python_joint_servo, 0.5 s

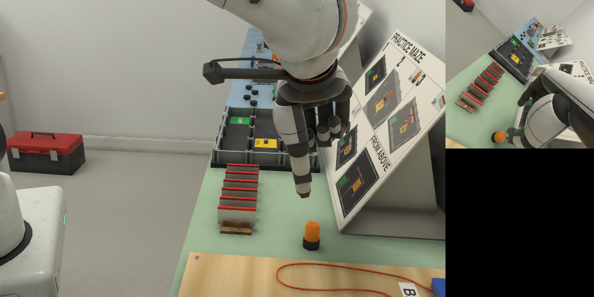R joints 28 13 101 19 82 -140, 574 -119 116, 15 -4 -99, 37 93 2, 34, tips 21 28 177, 21 105 178, 9 62 105, -14 57 94, -30 56 85. Torso joints 377. Camera 297 -704 442, 23 88 -41, 97 -24 1
arm.servo_j([0.497, 0.219, 1.766, 0.327, 1.431, -2.442])
arm.gripper.move(0.034)
arm.move_thumb(0.021, 0.028, 0.177)
arm.move_index(0.021, 0.105, 0.178)
arm.move_middle(0.009, 0.062, 0.105)
arm.move_ring(-0.014, 0.057, 0.094)
arm.move_little(-0.030, 0.056, 0.085)
torso.move(0.377)

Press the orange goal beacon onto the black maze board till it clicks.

arm.servo_j([0.543, 0.365, 1.633, 0.222, 1.574, -2.697])
arm.move_index(0.022, 0.105, 0.178)
arm.move_ring(-0.014, 0.058, 0.094)
